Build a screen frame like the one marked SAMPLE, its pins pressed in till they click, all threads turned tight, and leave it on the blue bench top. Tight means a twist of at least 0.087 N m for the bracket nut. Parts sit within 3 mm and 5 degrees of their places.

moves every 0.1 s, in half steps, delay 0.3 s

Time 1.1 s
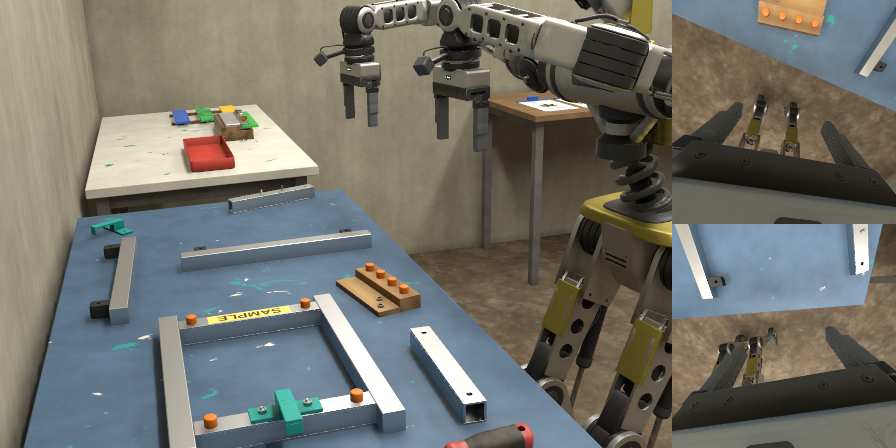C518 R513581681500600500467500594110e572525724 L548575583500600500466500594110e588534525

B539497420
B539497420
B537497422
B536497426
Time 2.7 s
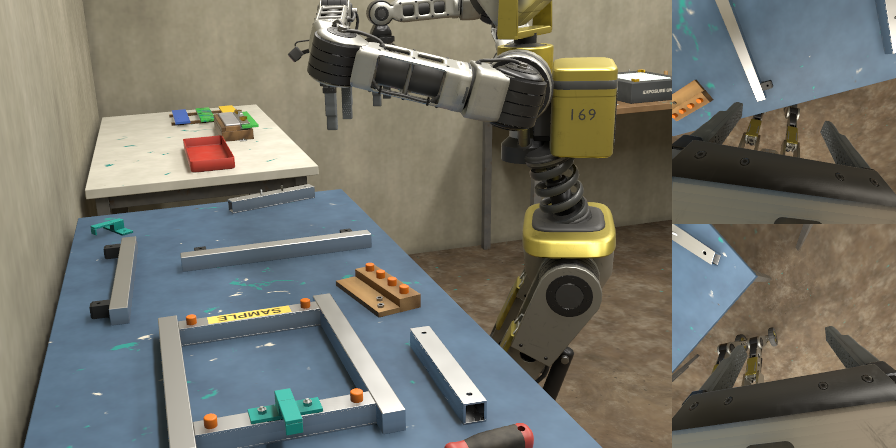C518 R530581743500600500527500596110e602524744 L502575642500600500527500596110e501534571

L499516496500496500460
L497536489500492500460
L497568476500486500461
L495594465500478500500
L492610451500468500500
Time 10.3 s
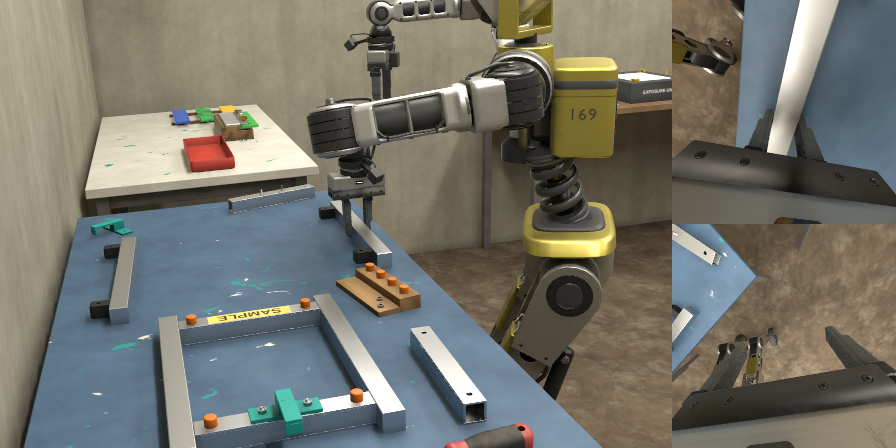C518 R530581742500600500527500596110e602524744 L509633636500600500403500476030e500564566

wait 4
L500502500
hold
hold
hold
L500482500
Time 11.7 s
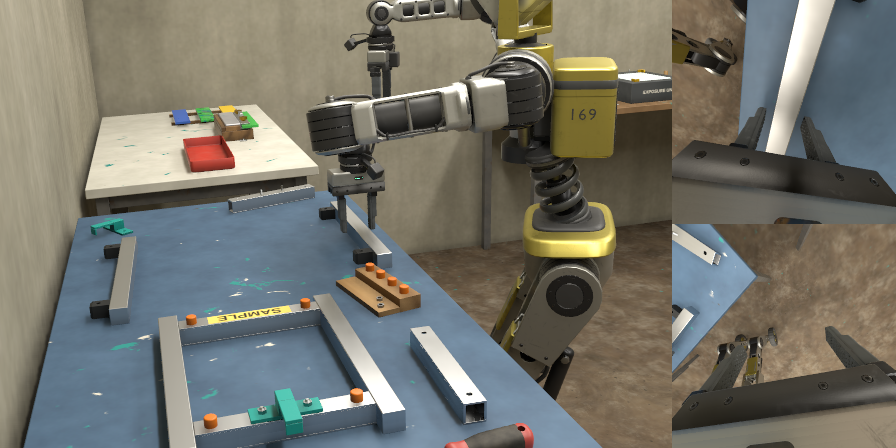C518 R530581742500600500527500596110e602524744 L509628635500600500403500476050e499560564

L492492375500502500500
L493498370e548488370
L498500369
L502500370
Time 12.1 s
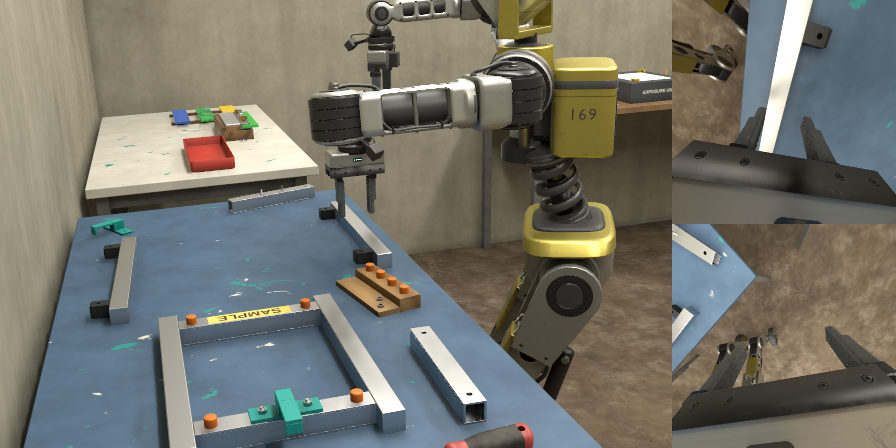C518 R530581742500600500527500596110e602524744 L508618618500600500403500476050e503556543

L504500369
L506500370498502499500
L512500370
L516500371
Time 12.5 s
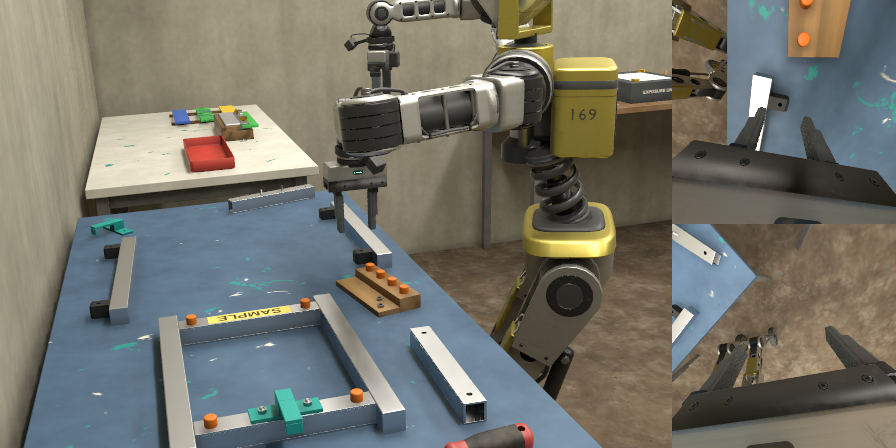C518 R530581742500600500527500596110e602524744 L507618590500600501403500477050e520554516

L521500370
L526500372
L532500374498502499500e648504470
L534500374e642508484
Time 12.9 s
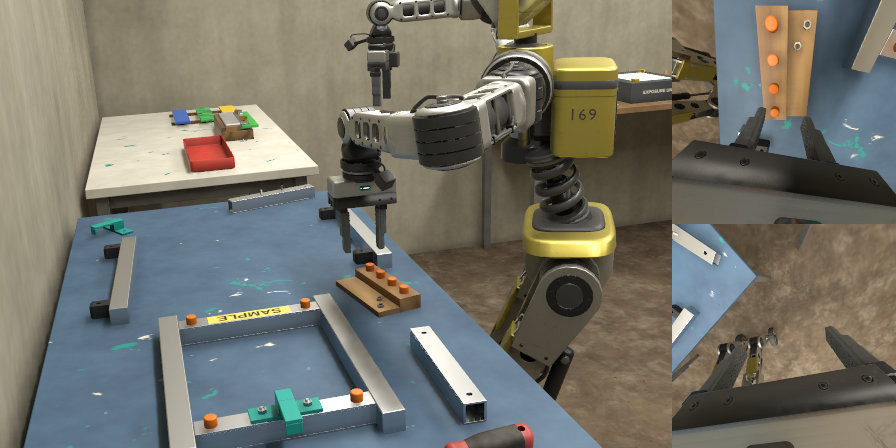C518 R530581742500600500527500596110e602524744 L511618563500600500402500478050e549555498

L538498376
L542500377
L542500381
L539500391500502500500e584500521
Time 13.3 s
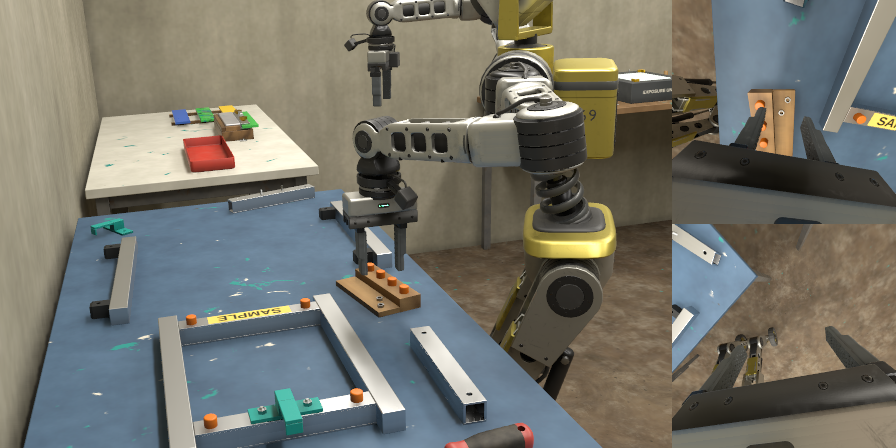C518 R530581742500600500527500596110e602525744 L516618539500600500402500479050e572555494

L530500419e558504516
L520500450e532500510
L508498475e513500504
hold
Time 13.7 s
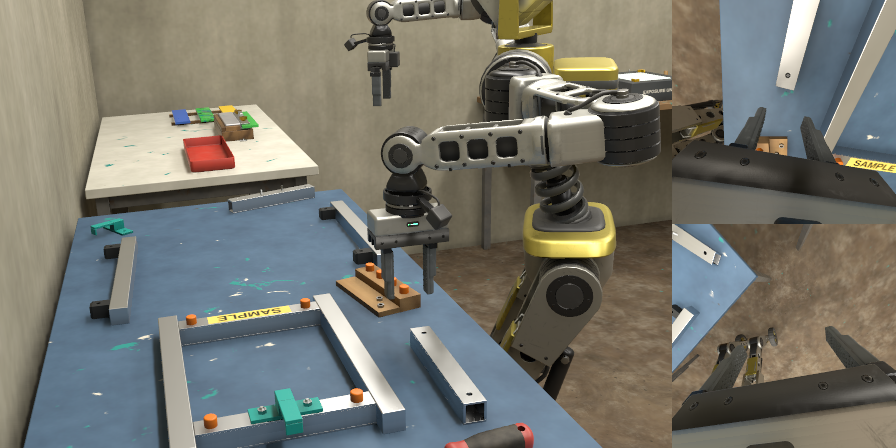C518 R530581742500600500527500596110e602524744 L526618512500600501402500479050e598555498

hold
hold
hold
L502516494
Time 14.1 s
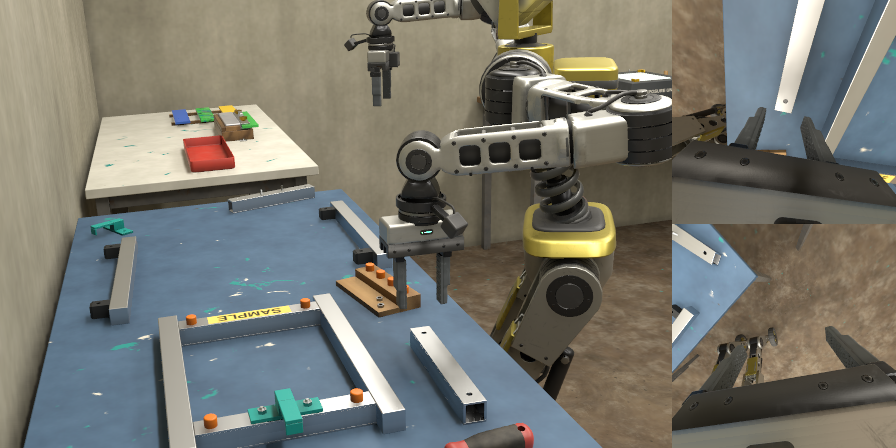C518 R530581742500600500527500596110e602524744 L528617507500600500402500480050e600555498

L502532486
L502552482
L502562482
L502558488e492508498
L501542496e494510498
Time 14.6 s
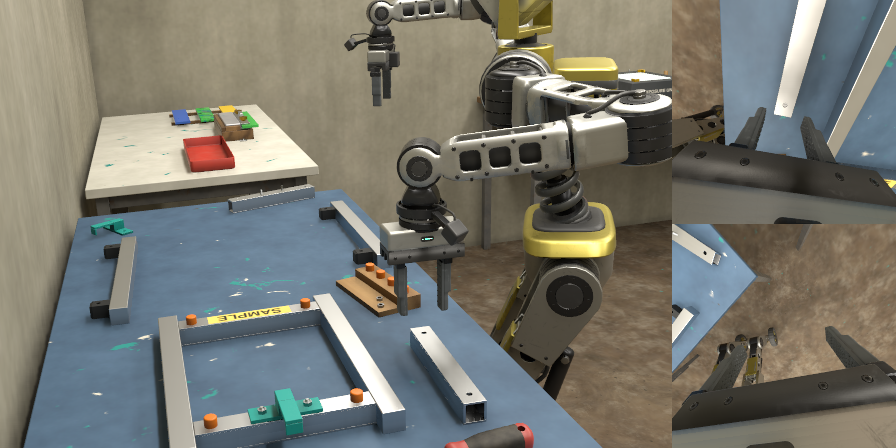C518 R530581742500600500527500596110e602524744 L528622505500600500402500480050e599555498

L500522500
hold
hold
L500500500500500500460
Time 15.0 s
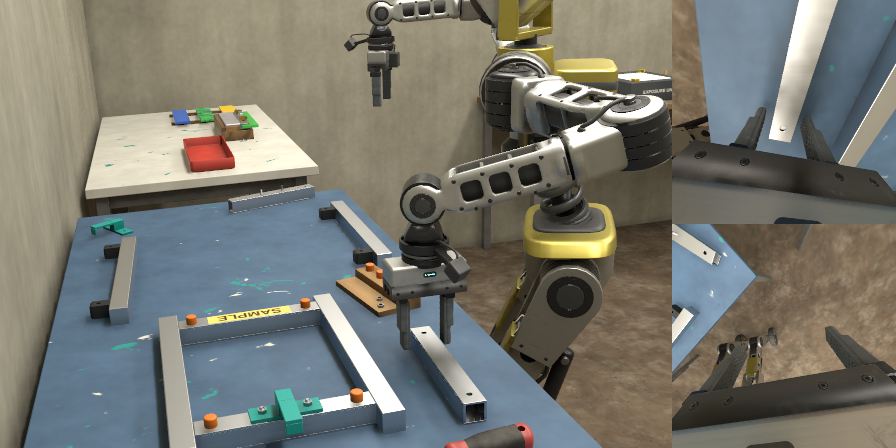C518 R530581742500600500527500596110e602525744 L529632503500600500402500480050e598556498

L500500500500500500460
L500500500500500500460
L500500500500500500490
L500500500500500500490
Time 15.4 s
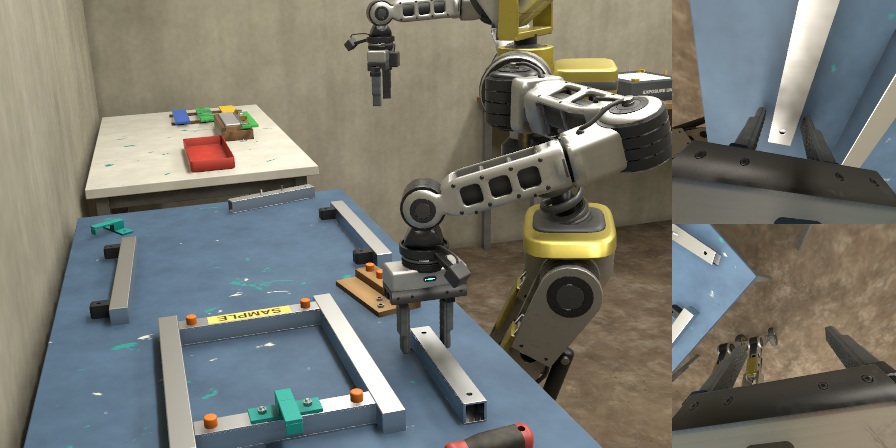C518 R530581742500600500527500596110e602525744 L529633503500600500402500480029e597556497

L500500500500500500490
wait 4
L500488500
L500470500
L500444500
L500422500e515494505
L500412500e513498504
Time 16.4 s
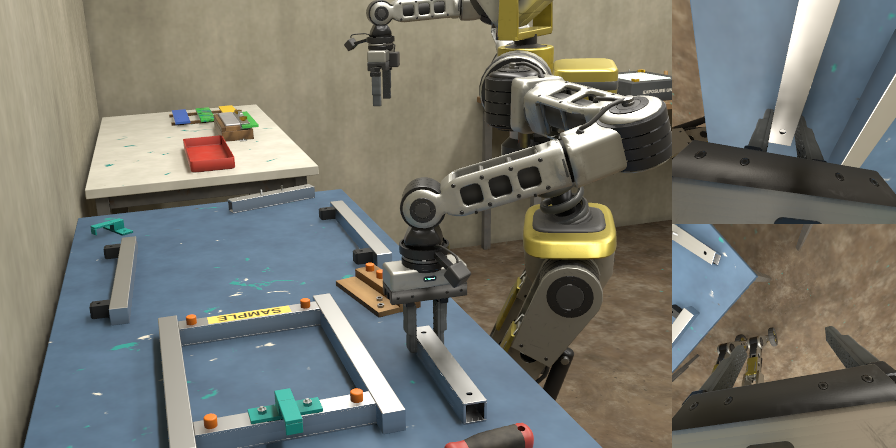C518 R530581742500600500527500596110e602525744 L529632503500600501402500480030e598556498

L500416500e506496502
L500438500e500496500
L500460500
L500482500
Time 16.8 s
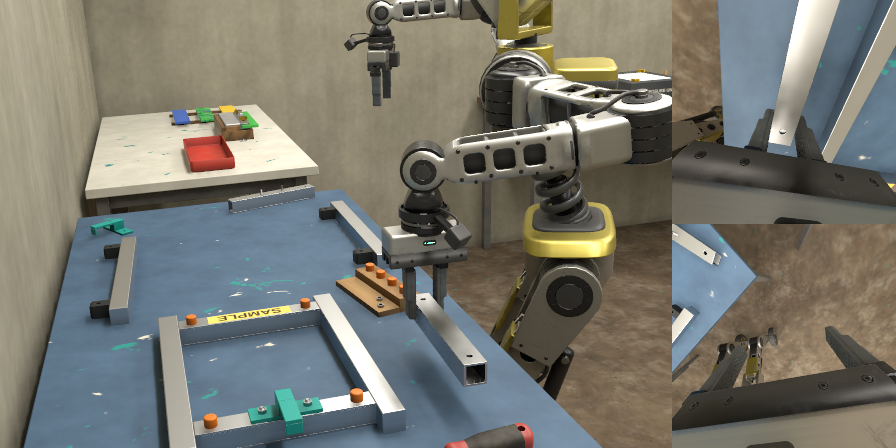C518 R530581742500600500527500596110e602524744 L529615503500600500402500480030e601555499

L500494500
hold
L501498498498500499500
hold
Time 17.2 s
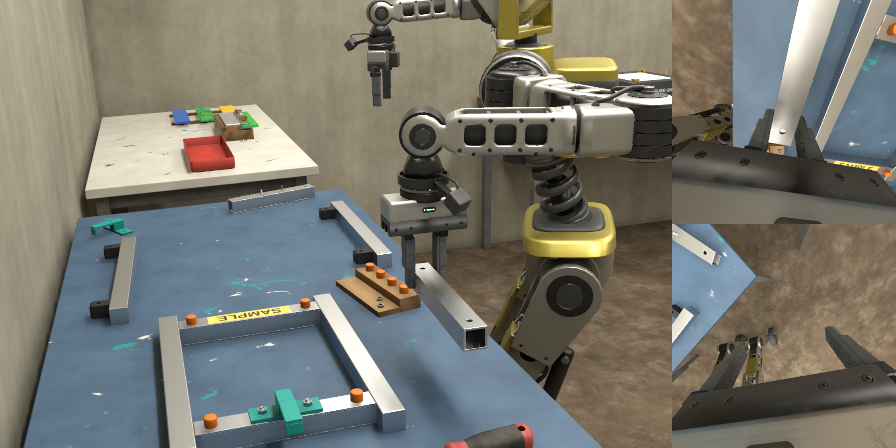C518 R530581742500600500527500596110e602524744 L529608503500600501402500480030e601554499

L500500500 B502500493
B507500480
B512500464
R499502502 L497498503 B517499451
B520499441
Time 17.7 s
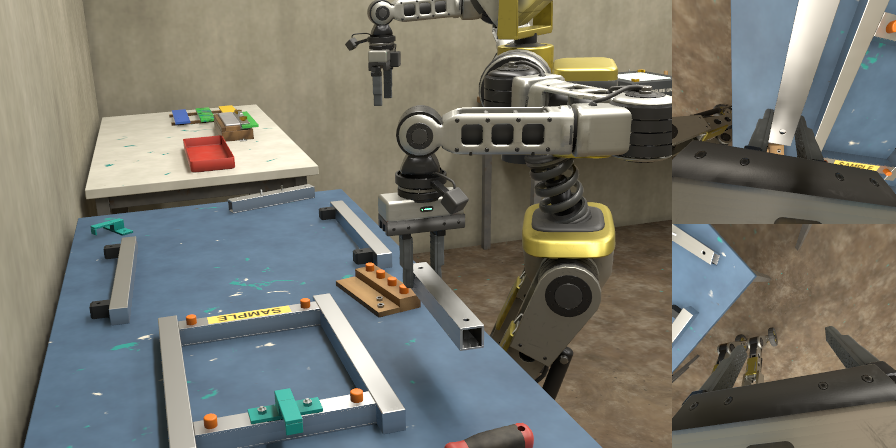C518 R532581744500600500529500596110e604524744 L525608505500600500402500482030e597554499

R503500503 L497498501 B523498433
B524498428
B525498426
B524499427
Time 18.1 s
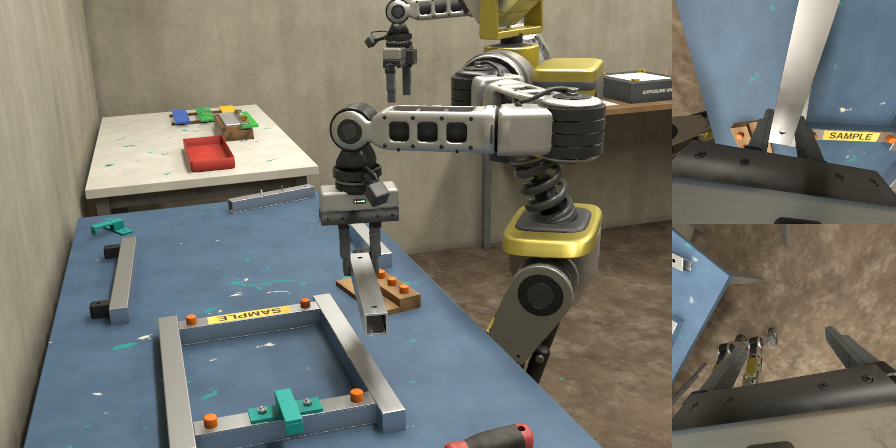C518 R544581755500600500542500591110e613524744 L503608520500600500400500496030e577554502

B523499432
B520499440
B517499450
R500500500 B513499462
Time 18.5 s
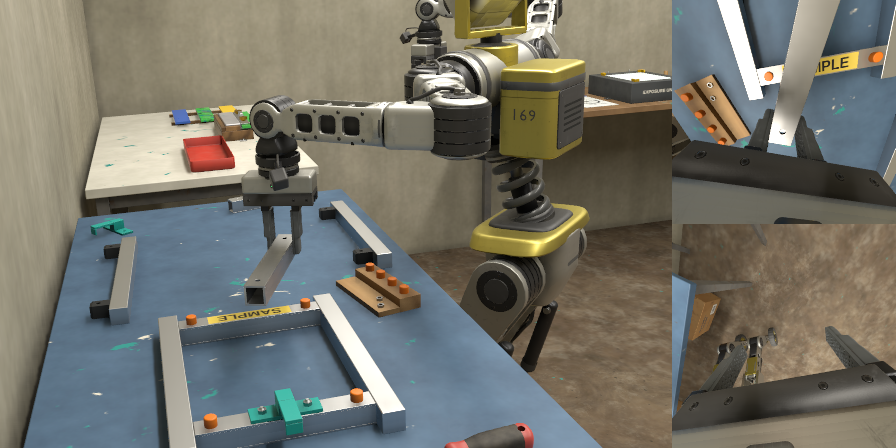C518 R568581769500600500563500578110e635525742 L471608550500600500402500520030e535554517

R498500499 B508500477
L503500497
R499498497
hold
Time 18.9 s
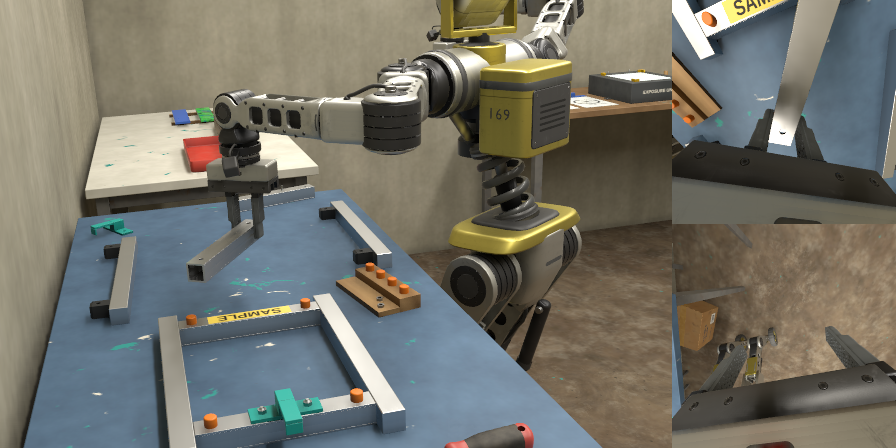C518 R580581774500600500571500570110e642525739 L459608568500600500405500531030e520554526

L500498500
hold
hold
L501498503
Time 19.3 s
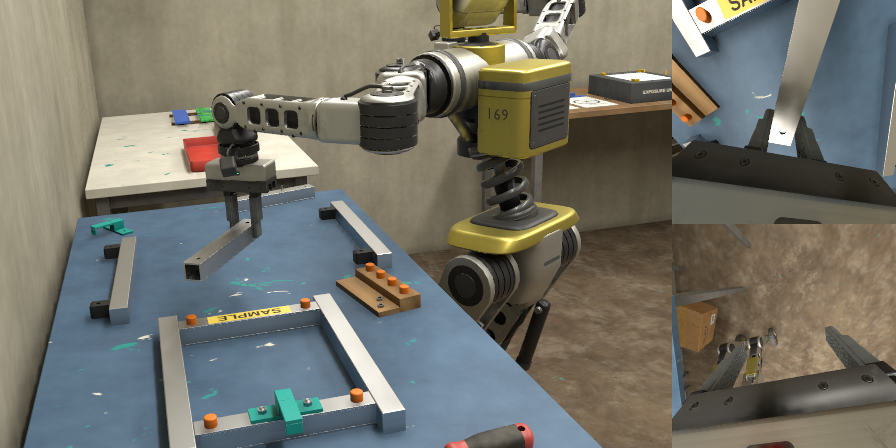C518 R580581774500600500572500570110e643524739 L459608568500600500405500532030e519554527

L501500515500504500500
L504500533500508500500
L509502564498514499500
L512504592497520501500
L516506612499526502500e419504522
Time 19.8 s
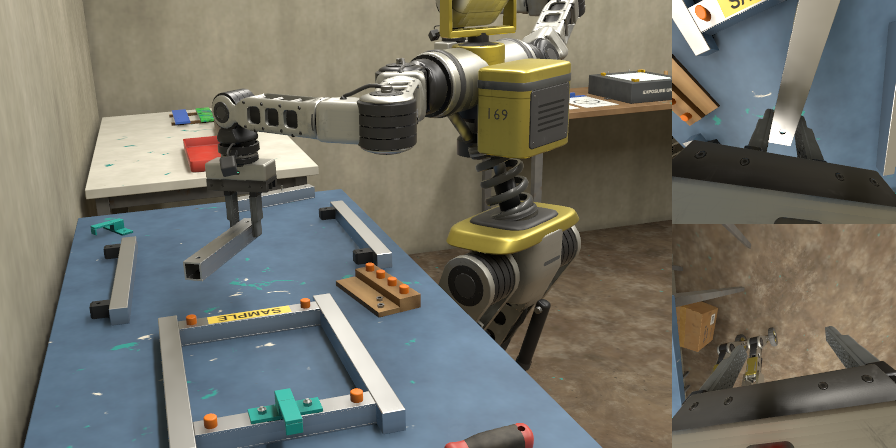C518 R580581774500600500572500570110e643524739 L459608570500600501406500534030e517554528

L518506621500528500500e405506533
L519506624500530500500e395502546
L522506622500530500500e392500562
L524506623500532500500
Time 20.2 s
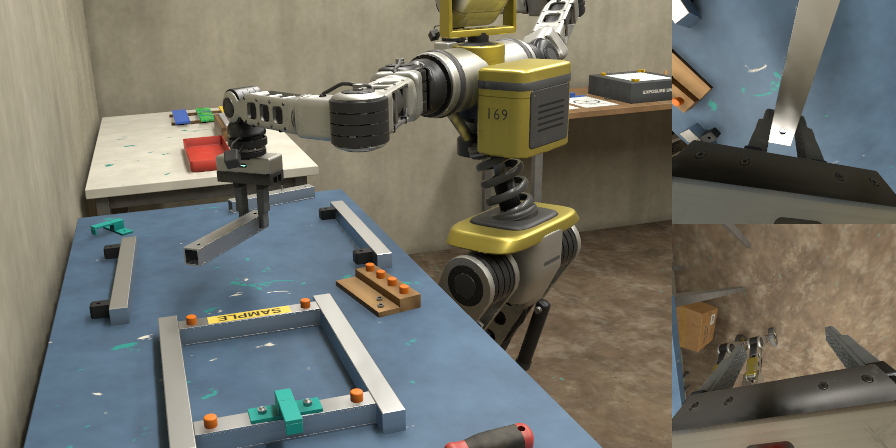C518 R580581774500600500572500570110e643524739 L462609590500600500412500548030e501554533

L525506624500532500500
L528508622500534500500
L530508621502536501500
L533508620502538501500e423500622
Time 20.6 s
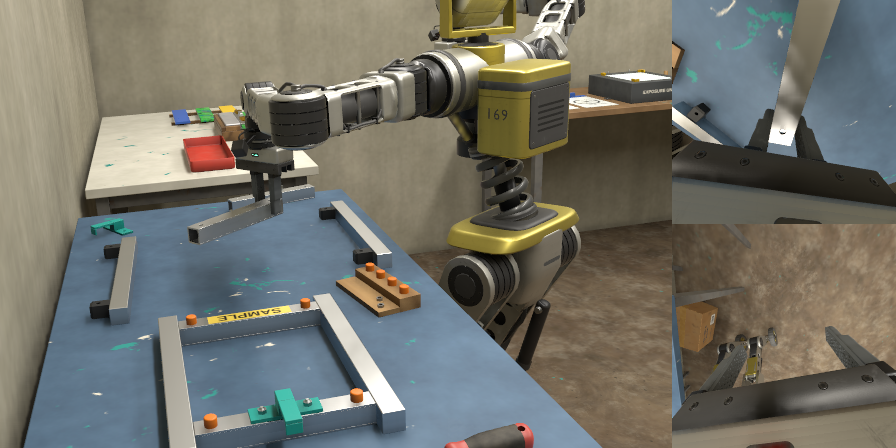C518 R580581774500600500572500570110e643524739 L466611617500600500426501567030e477554549

L537508619499538502500e437500631
L540508618499540502500
L544510613500542500500
L539516594502538501500
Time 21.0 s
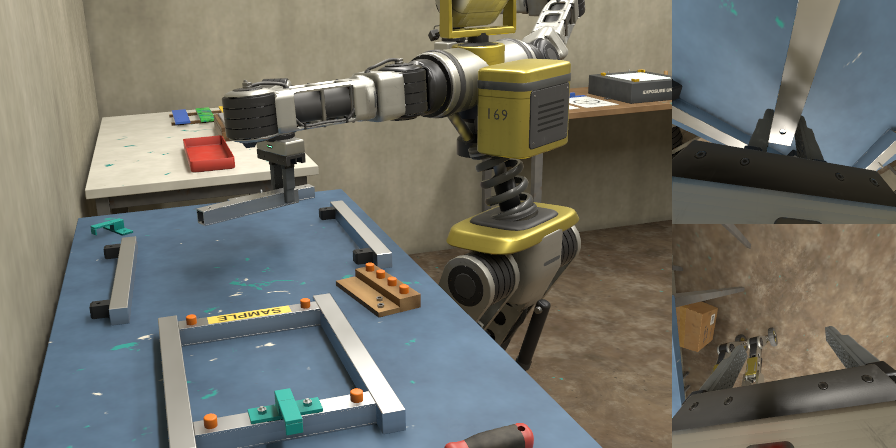C518 R580581774500600500572500570110e643524739 L472613639501600500443500582030e463555568

L530526570502528501500
L517532539502516501500
L505532516
L501520504
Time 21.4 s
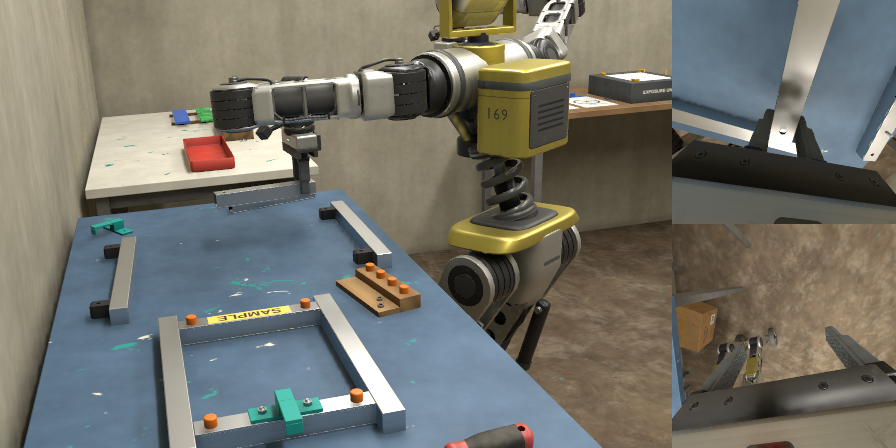C518 R580581774500600500572500570110e643524739 L481616665500600500472500596030e456557599

L500508500499500502500
hold
hold
hold
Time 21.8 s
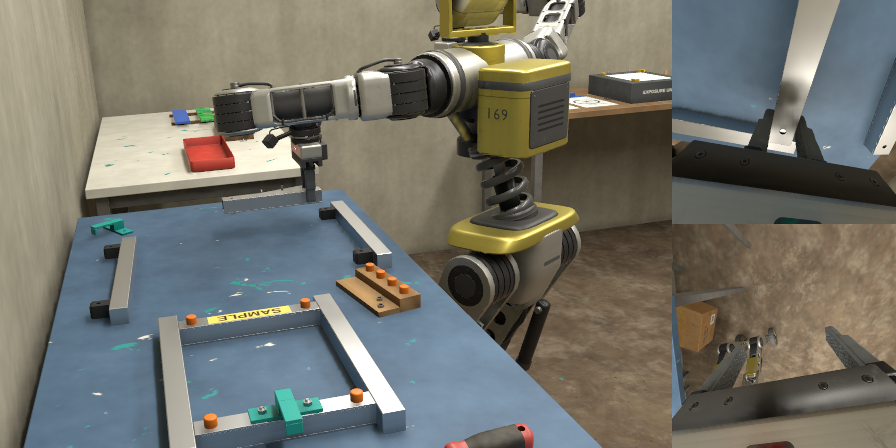C518 R580581774500600500572500570110e643524739 L483622668501600500476500597030e456560602

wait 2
L490506499
L482516496
L484536497500502500500
L492548499
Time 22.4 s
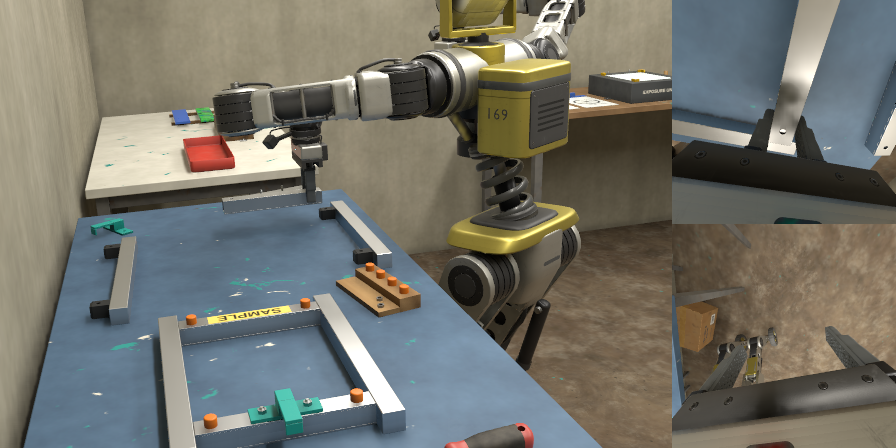C518 R580581774500600500572500570110e643524739 L482623668500600500476500597030e456560601

L498546499
L500532500
L500516500
L502504501
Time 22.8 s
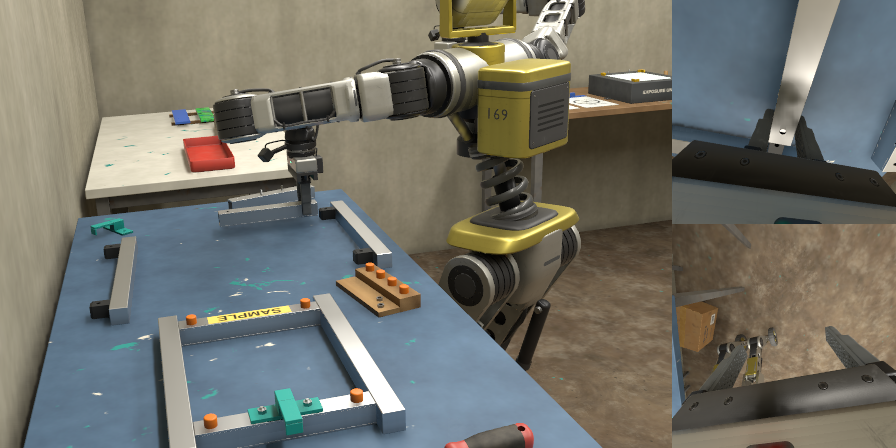C518 R580581774500600500572500570110e643524739 L480631668501600500477500597030e456564601

L508502501
L516502503e499494510
L523502505
L527502507
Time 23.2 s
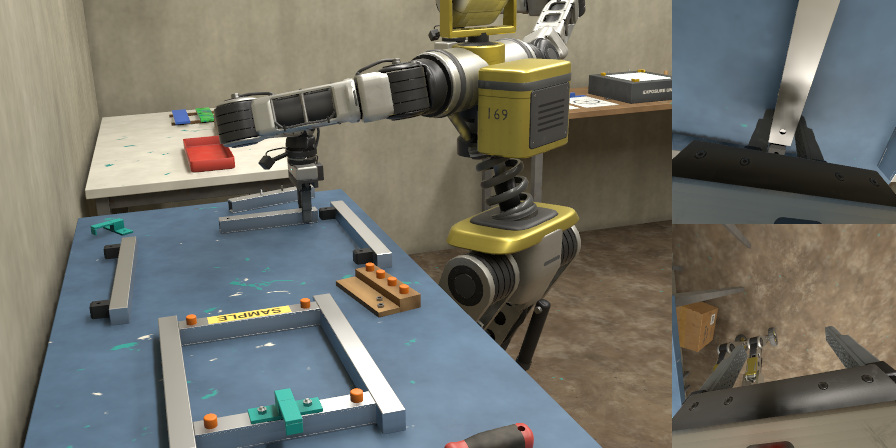C518 R580581774500600500572500570110e643524739 L480633668500600500477500597030e456565601

L532502506
L534502507
L529502507
L520502504
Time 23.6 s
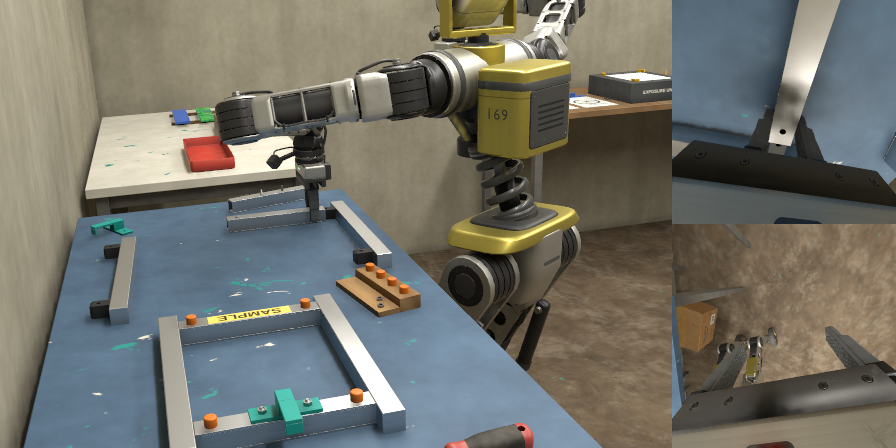C518 R580581774500600500572500570110e643524739 L485633669501600500477500597030e456564604

L510502501
hold
hold
hold
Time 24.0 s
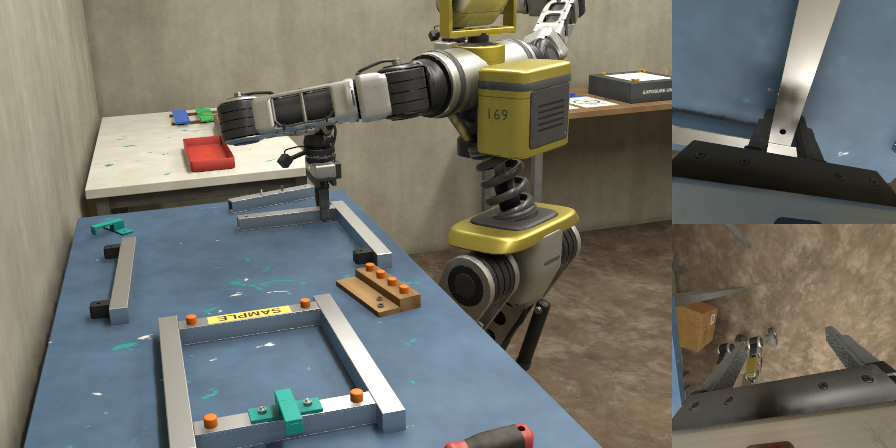C518 R580581774500600500572500570110e643524739 L490633670501600500477500597030e456565607

hold
L500502500500500500520
hold
L500502500
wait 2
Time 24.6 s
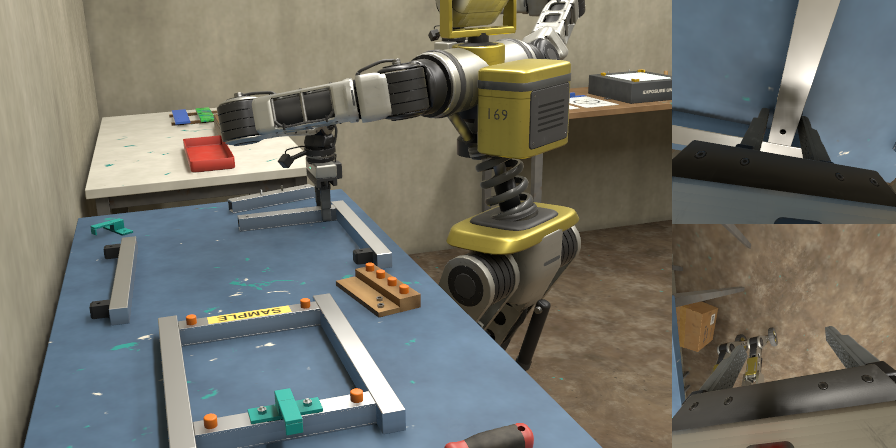C518 R580581774500600500572500570110e643524739 L490633670501600500477500597050e456565607

hold
L500486500
L500466500
L499440504
L496426511499498502500
L492440537500494500500
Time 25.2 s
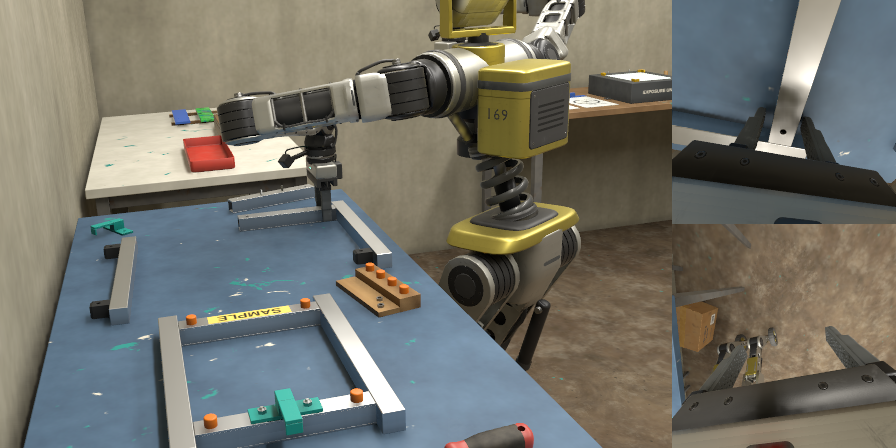C518 R580581774500600500572500570110e643524739 L490632670501600500477500597050e456564607

L487466567500490500500
L482486595500486500500
L477494612500482500500
L475498618500482500500
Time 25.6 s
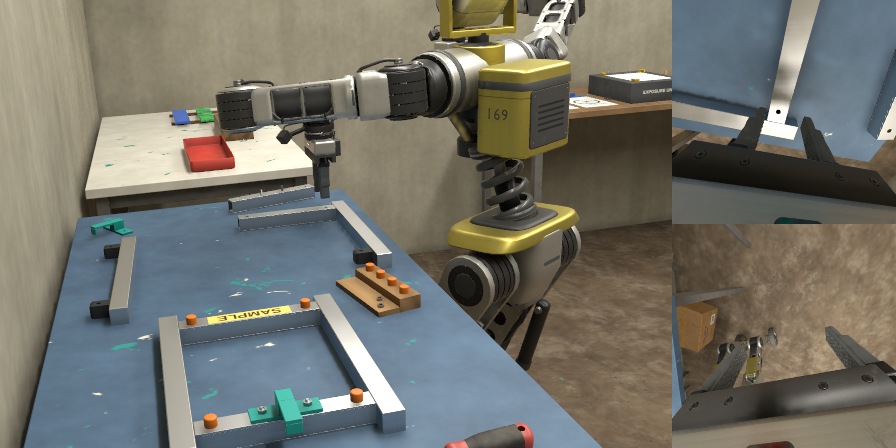C518 R580581774500600500572500570110e643524739 L489620674500600501475499597050e456559610

L477498619500482500500
L479498613502482501500
L480500601502484501500
L483500574501488503500
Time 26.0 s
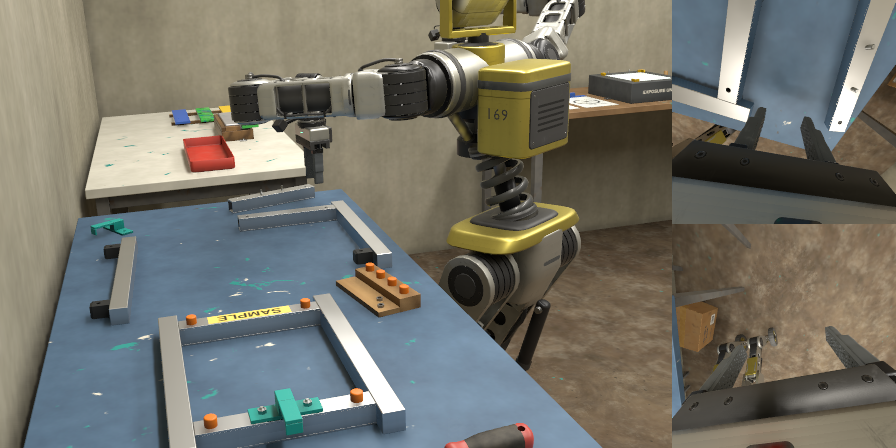C518 R580581774500600500572500570110e643524739 L484617699501600500462501593050e463559633

L489500547501494503500
L493500521
L496502505502498501500
hold
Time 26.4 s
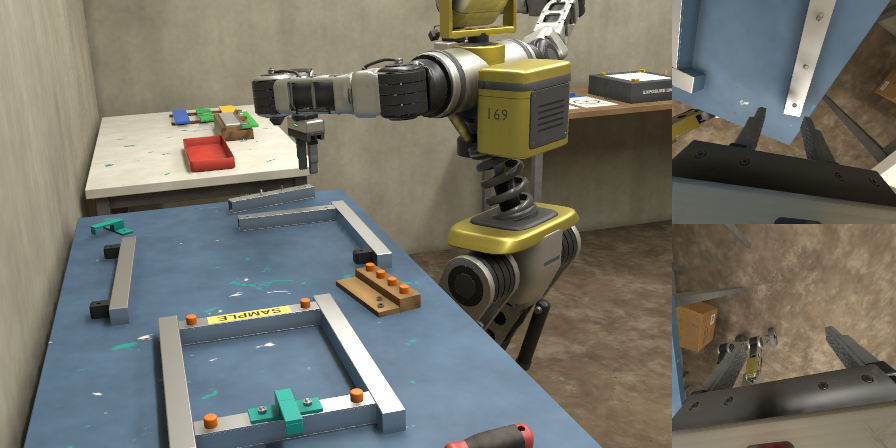C518 R580581774500600500572500570110e643524739 L481617718500600499453501588050e471559647

L500500500
hold
hold
L494516498
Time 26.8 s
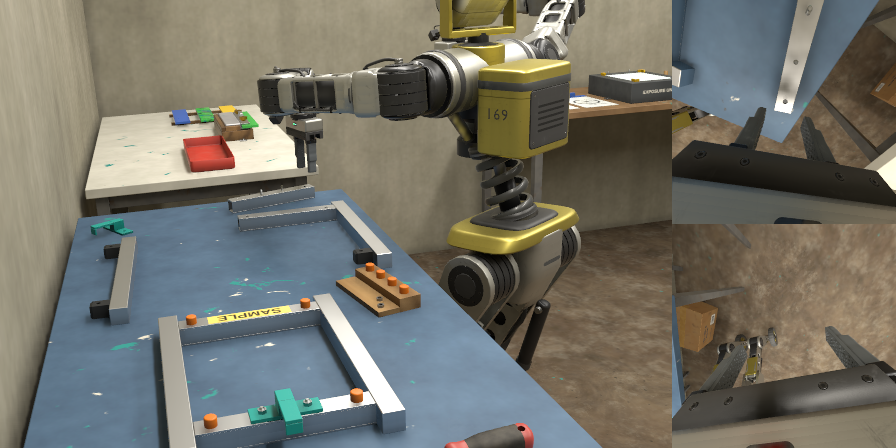C518 R580581774500600500572500570110e643524739 L480617719500600500452500588050e472559647

L487532494
L484552491
L486564491
L491558495
L494542498
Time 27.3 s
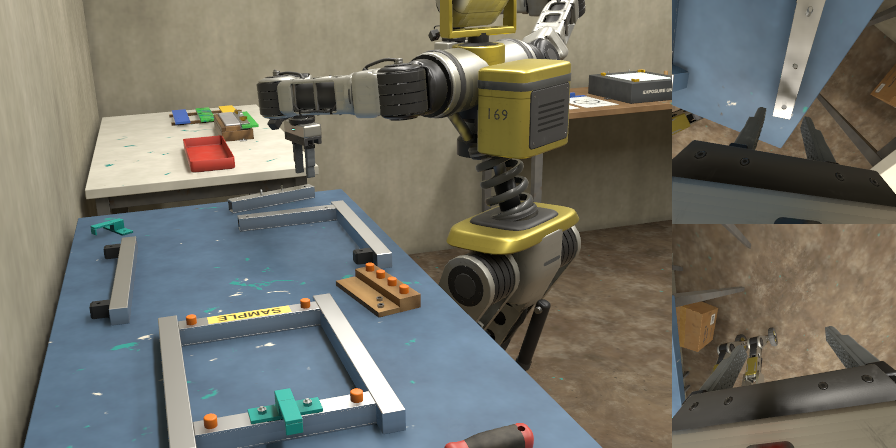C518 R580581774500600500572500570110e643524739 L478623718500600500452500588050e471562646

L498522499
L500508500
hold
L500500500500500500460
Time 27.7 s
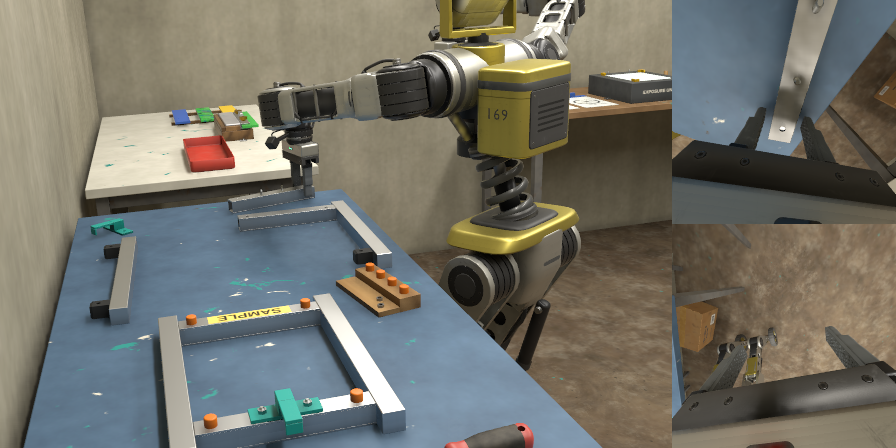C518 R580581774500600500572500570110e643524739 L477633717500600500452500588050e472566646

L500500500500500500460
L500500500500500500468
hold
hold
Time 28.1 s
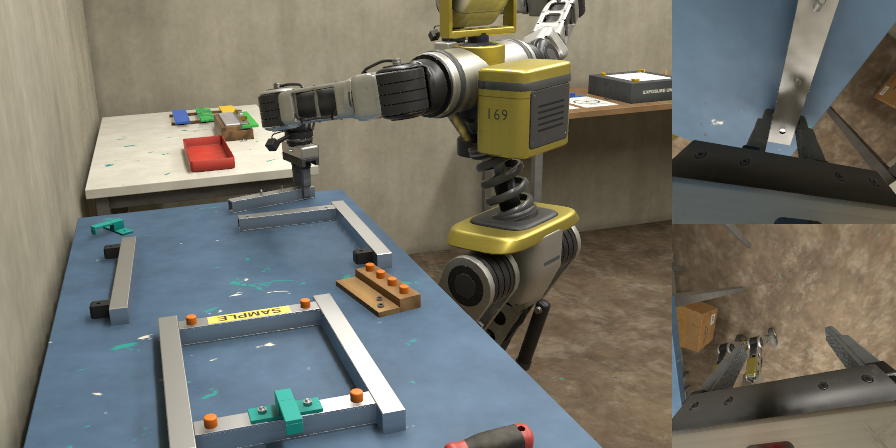C518 R580581774500600500572500570110e643524739 L477633717500600500452500588029e472567646

hold
L500488500
L500472500
L500442500
L500420500
L500410500
L500414500
